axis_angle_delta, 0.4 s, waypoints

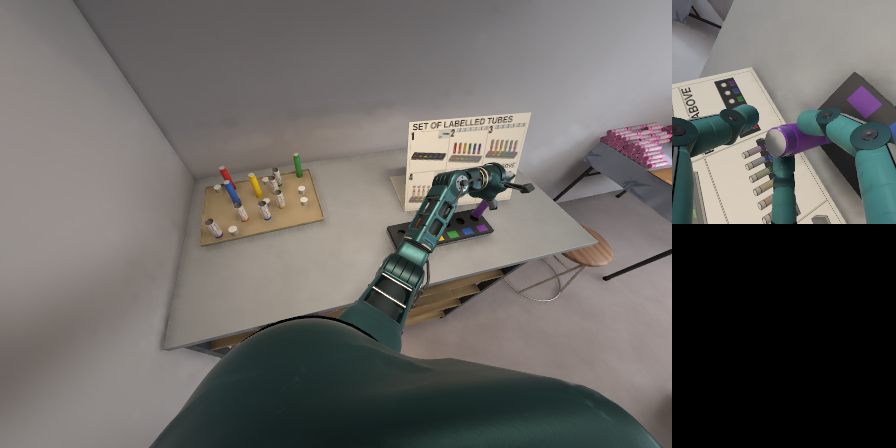R 404 -629 142, 3 -70 -71, -3 71 -70, 33, tips 0 -31 153, 18 10 153, -19 11 153. Base. Head -18 53. Camera 100 -24 641, 56 -19 -80, -32 -95 0

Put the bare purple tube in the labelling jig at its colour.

position: -0.1 -0.4 -1.0; rotation: -0.87 -0.20 0.46 0.3; gripper: 1.8; thumb: 0.0 0.0 0.0; index: -0.5 -0.3 -0.2; middle: 0.6 -0.3 -0.2
base: 0.0 0.0 0.0
